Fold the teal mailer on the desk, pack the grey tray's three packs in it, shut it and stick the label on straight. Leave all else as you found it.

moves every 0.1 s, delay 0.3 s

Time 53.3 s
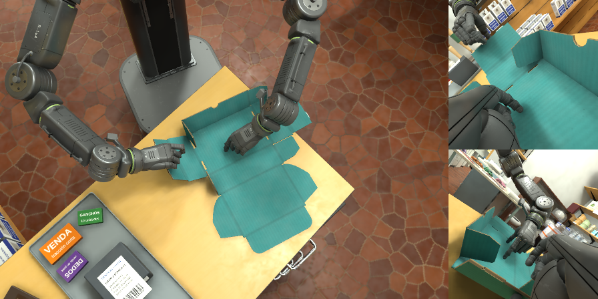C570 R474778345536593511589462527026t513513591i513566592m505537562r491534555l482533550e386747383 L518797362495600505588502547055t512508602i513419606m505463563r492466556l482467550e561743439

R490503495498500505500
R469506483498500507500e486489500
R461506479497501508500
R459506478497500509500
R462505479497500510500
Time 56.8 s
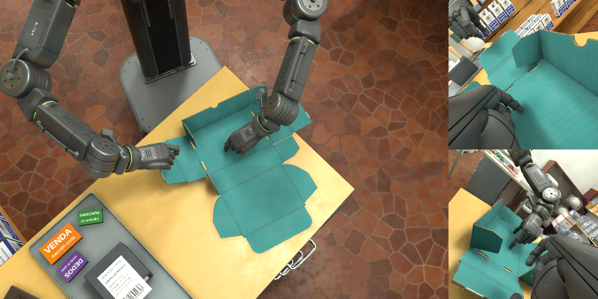C570 R468775342520598506594479529025t513513591i513566592m505537562r491534555l482533550e385741381 L518797362495600505588502547055t512508603i513419606m505463563r492466556l482467550e561743439

R557496531500498508500t501487505i500510503e544487485 L507458524496490502500t499496493i499499496
R558506528500498506500t500491501i500505500e549492488 L511476536494485503500t500493498i500504499
R558512527500498505500e551498492 L513491545493481504500t501481498i502517496m500500497r500500498l500500498
R556516526500498504500 L514499549492479505500t500498499i500501500m500500499r500501500l500500499
R548525522500498503500 L514502550492479505500t500491498i501508498m500500499r500500499l500500499
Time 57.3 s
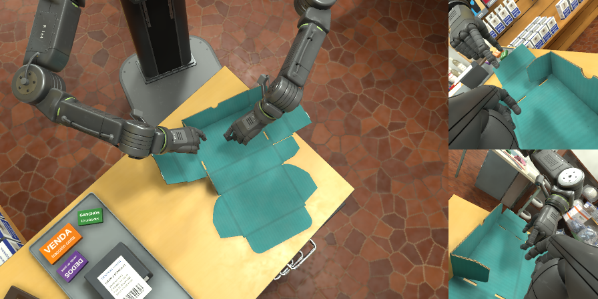C570 R486769352505600506595493531056t513493604i512587604m505537562r491534555l482533550e398736375 L519781365496600504586502551039t513496597i513427596m505463563r492466556l482467550e568735443

R536535517500499502500 L513502550492479505500t499506496i499493498m500500502r500500501l500500501
R521545511500499501500 L512502550492479505500t499506498i499493500
R509550505 L512502550492479505500i499492500m500500501
R502548502499500500500 L512502550492479505500t500505500
R499542501 L512502549492479504500i500499500
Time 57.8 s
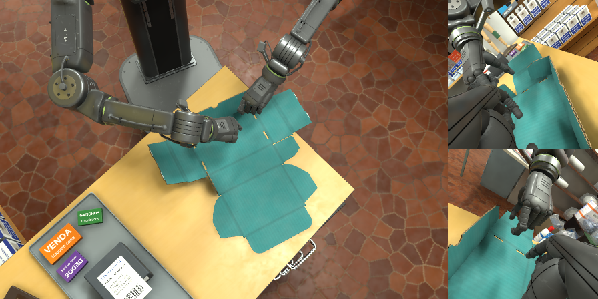C570 R508778361498600507594499533060t513490603i513589604m505537562r491534555l482533550e418738373 L526780384491599490566514574023t513485594i514437593m505463561r492466555l482467549e583734469

R499533501 L512504549492479504500
R498525501 L511507546492480504500
R499515500 L508515536494485503500
R498509500 L505521523496491502500
L502519511
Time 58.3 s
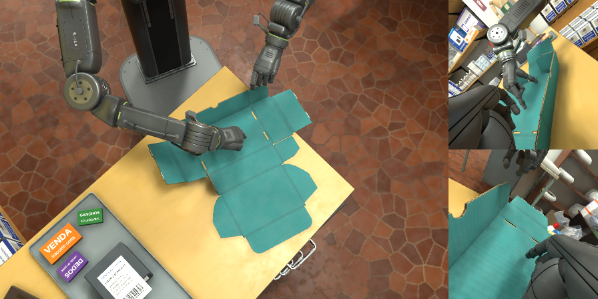C570 R511797363497600507594500534060t513490603i513589604m505537562r491534555l482533550e422747377 L532781405490596474538527588035t513493593i513429594m505463563r492466555l482467550e586732498

Ri501500500
L500504500500499500500
hold
Rt499502501
hold
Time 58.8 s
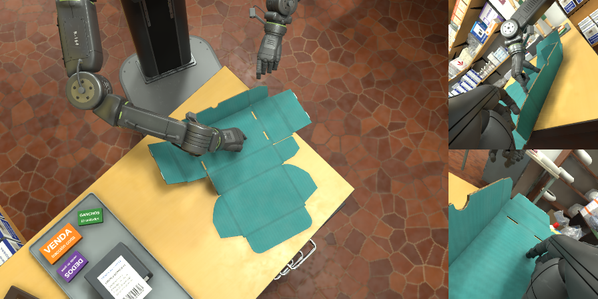C570 R511798363498600506594500533062t513488603i513589604m505537562r491534555l482533550e423748377 L534787415491594467525534591035t513493593i513429594m505463563r492466555l482467550e584730509

Rt499503501 L499507499
L500521499499500500500
L503525493499499500500
Rt499503501 L508518484499497500500
L509504473500495500500
